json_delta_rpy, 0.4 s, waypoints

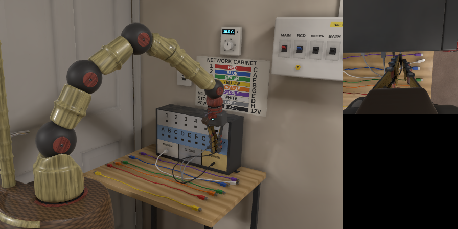R 665 -297 136, 15 -1 -99, -7 -100 0, 10. Camera -710 -880 678, 83 49 -25, 51 -86 1

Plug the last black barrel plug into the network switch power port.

{"arm": {"position": {"x": 9.9, "y": -1.1, "z": 0.0}, "rotation": {"roll": 0.0, "pitch": -0.3, "yaw": -0.3}, "grip": 0.00}}
